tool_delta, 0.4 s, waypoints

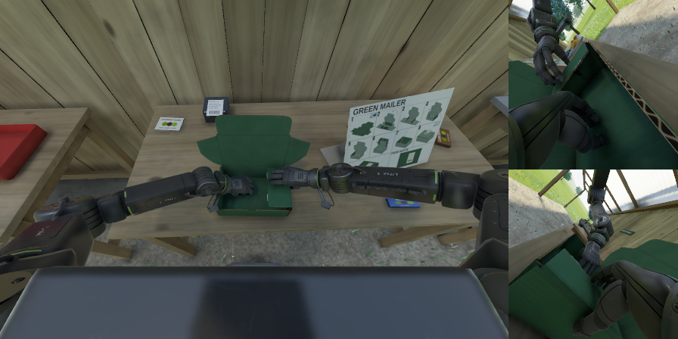R 96 573 295, -35 90 25, -92 -39 10, 66, tips 12 -1 105, 18 77 106, 3 78 105, -11 78 102, -23 79 90. L -40 636 291, 6 98 20, -99 9 -15, 20, tips 12 -23 105, 18 -56 106, 4 -55 105, -11 -57 102, -23 -58 91. Base. Head 0 58. Camera 1473, 0 85 53, 100 0 0

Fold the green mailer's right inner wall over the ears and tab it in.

R501501514544505491477t502519500i499495500m500496500r500495500l500496501 L502500508501501500485t506496500i500500500m500500500r500500500l500500500 B500500500 E499500
